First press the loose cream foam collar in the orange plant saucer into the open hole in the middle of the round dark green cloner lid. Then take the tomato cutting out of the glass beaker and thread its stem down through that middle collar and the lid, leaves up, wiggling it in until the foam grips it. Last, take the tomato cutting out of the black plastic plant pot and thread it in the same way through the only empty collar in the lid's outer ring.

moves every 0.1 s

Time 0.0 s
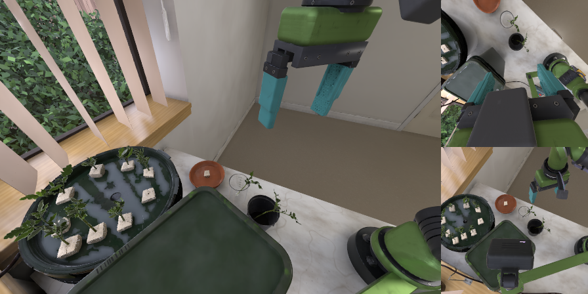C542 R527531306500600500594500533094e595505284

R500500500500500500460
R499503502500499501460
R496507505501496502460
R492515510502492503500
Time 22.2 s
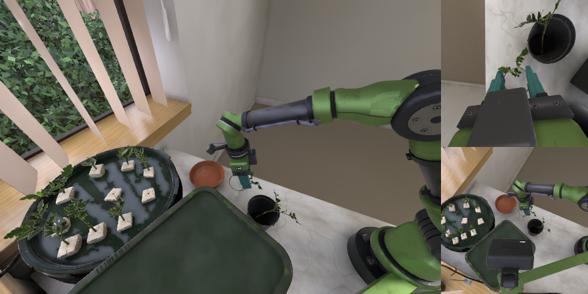C542 R521608331529596495484500401047e566522299

R501504500
R501501500
hold
R500500500
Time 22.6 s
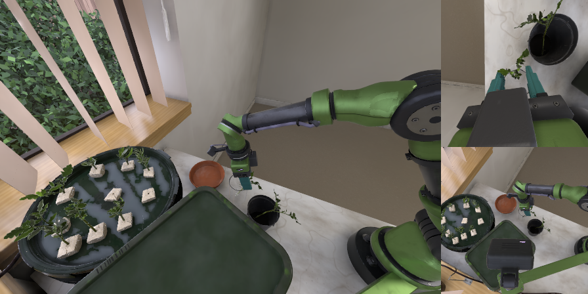C542 R521609331529596495484500401047e566522299

hold
R500500500500500500497
hold
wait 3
R500500500500500500497
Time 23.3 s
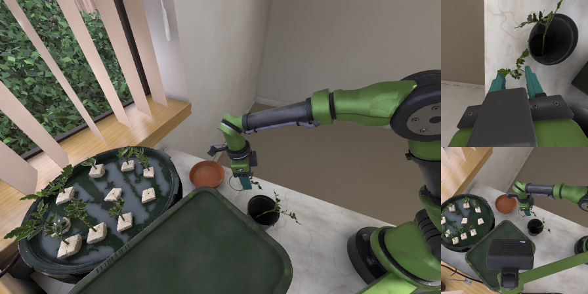C542 R521609331529596495484500401041e566522299

hold
R500500500500500500497
hold
R500500500500500500497
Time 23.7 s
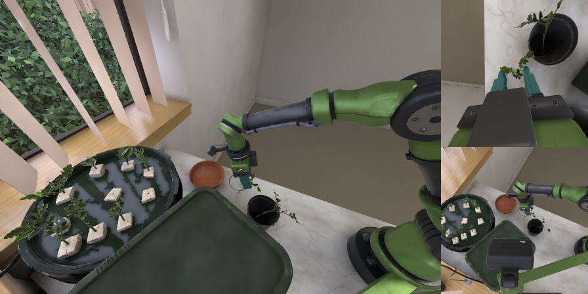C542 R521609331529596495484500401035e566522299

hold
R500500500500500500497
hold
R500500500500500500497
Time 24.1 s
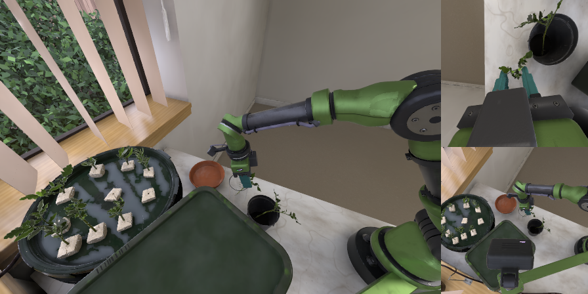C542 R521609331529596495484500401029e566522299

hold
R500500500500500500497
hold
R500500500500500500497
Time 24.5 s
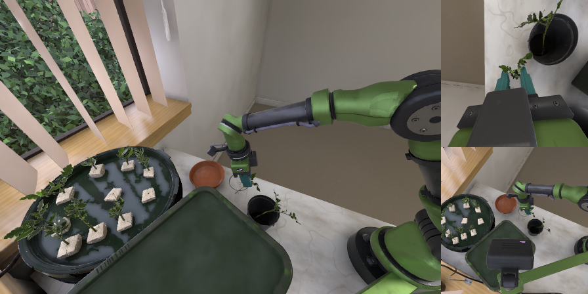C542 R521609331529596495484500401023e566522299

hold
R500500500500500500497
hold
R500500500500500500497
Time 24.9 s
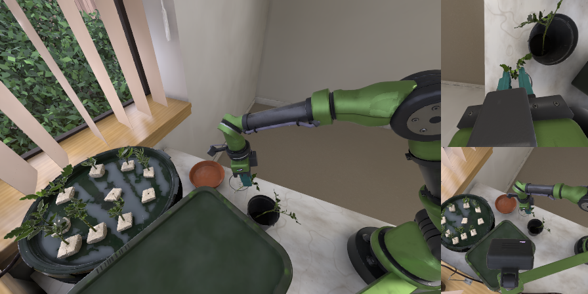C542 R521609331529596495484500401017e566522299

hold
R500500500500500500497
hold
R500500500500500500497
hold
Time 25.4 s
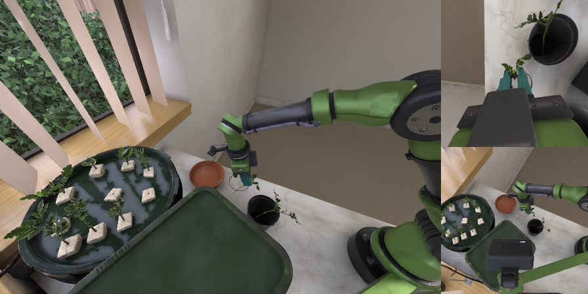C542 R521609331529596495484500401016e566522299

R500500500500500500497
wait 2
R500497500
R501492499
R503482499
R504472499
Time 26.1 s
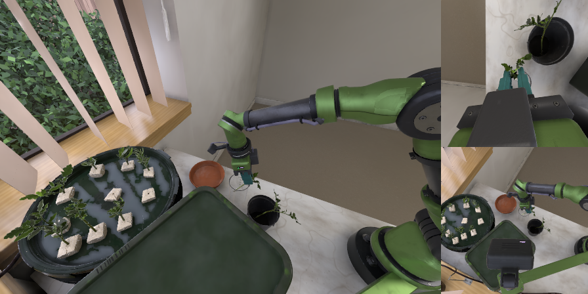C542 R522606331529596495484500401017e568520298

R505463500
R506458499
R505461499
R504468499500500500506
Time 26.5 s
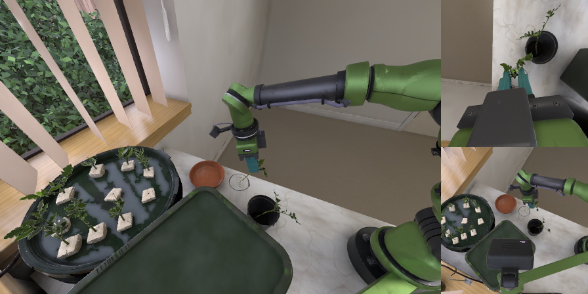C542 R524589330528596495484500401018e574516295

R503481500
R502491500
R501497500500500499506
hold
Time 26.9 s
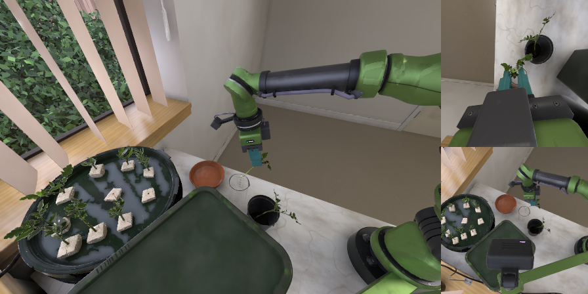C542 R525583330529596495484500401017e575515295

R499501500500500500506
hold
R500500500
hold
hold
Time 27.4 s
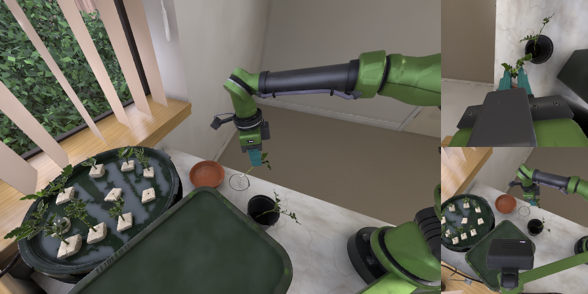C542 R525583330529596495484500401016e575515295

hold
hold
R497497500500496500500
R494493499500491500500
R488486498499482501500
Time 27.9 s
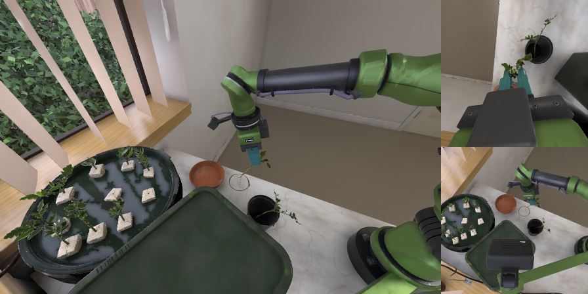C542 R523581330529596498494500400016e575515295

R482480497499474502500
R477475496499467502500
R474471496499463502500
R472469496499460503500
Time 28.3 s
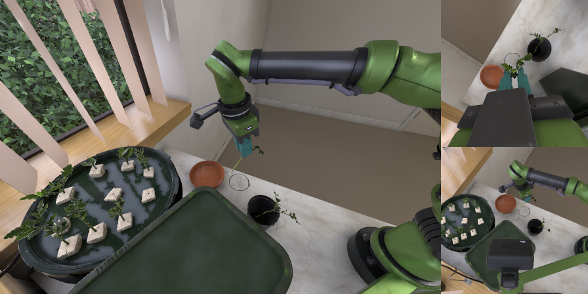C542 R513570329523597510543499410016e572517294

R472469496499460503500
R472470495499460502500
R472472494500460502500
R472476492503459502500
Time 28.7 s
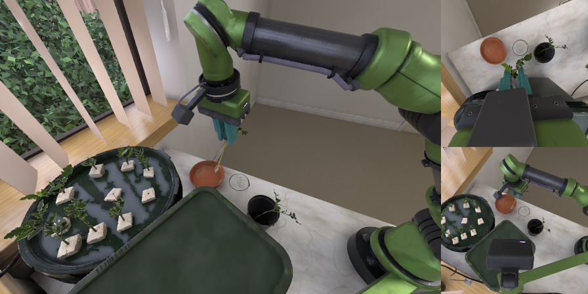C542 R501557326511597520586501450016e567519293

R473478491505460501500
R474481490507460501500
R474484489508460501500
R473484488509461502500
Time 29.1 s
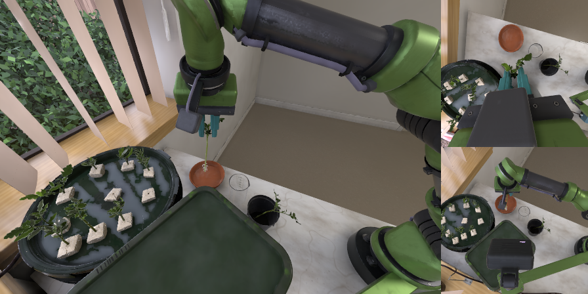C542 R489549322494595532600504508016e565520290

R473484488510461502500
R474484487509461502500
R474486484509461502500
R475487482509462504500
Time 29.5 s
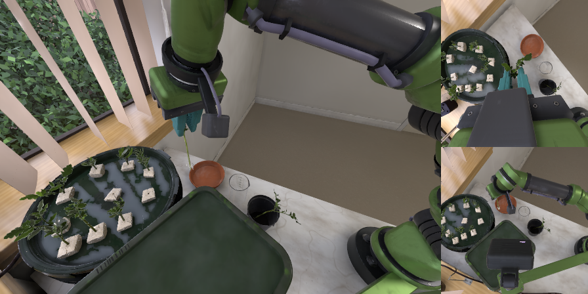C542 R478543316471589535579502562016e567519288

R477490479509463506500
R479493477509463508500
R480494473508464509500
R481495472507466510500
